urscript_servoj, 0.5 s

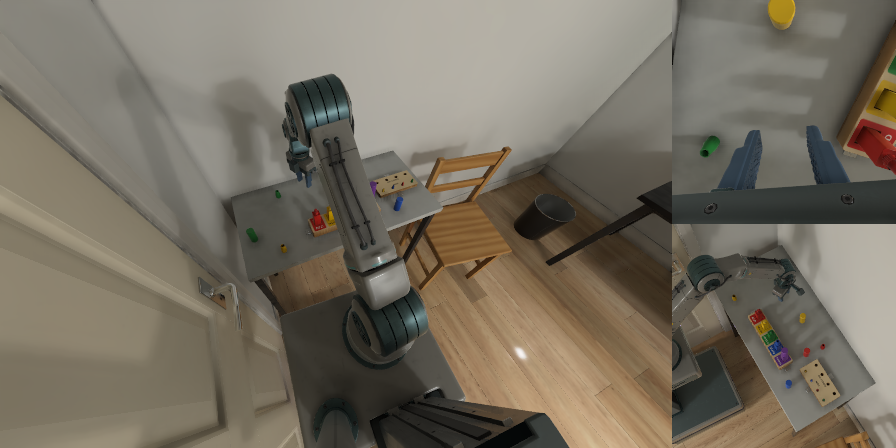R joints -7 46 -5 86 5 49 61, 642 34 135, -1 0 -100, -88 -48 1, 40. Torso joints 594. Base. Head -19 55. Camera -9 127 775, 54 -18 -82, -32 -95 0
servoj([-0.1205, 0.8001, -0.0943, 1.5012, 0.0883, 0.8529, 1.0674])
rq_move(162)
set_torso([0.594])
set_base([0.000, 0.000, 0.0000])
set_head([-0.3303, 0.9662])

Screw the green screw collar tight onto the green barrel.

servoj([-0.1289, 1.0553, 0.1192, 1.1440, -0.1275, 0.9561, 0.3918])
